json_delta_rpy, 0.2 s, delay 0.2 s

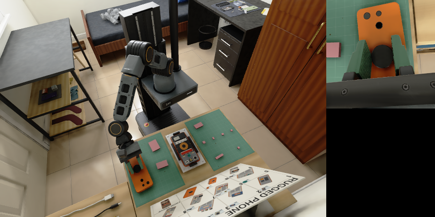R 514 -408 41, 79 -6 -61, -8 -100 -1, 33. Base. Camera 825 -392 749, -58 27 -77, 51 86 -8

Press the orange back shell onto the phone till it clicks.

{"arm": {"position": {"x": 3.3, "y": 35.6, "z": 8.4}, "rotation": {"roll": 0.0, "pitch": 0.0, "yaw": -0.6}, "grip": 0.00}}
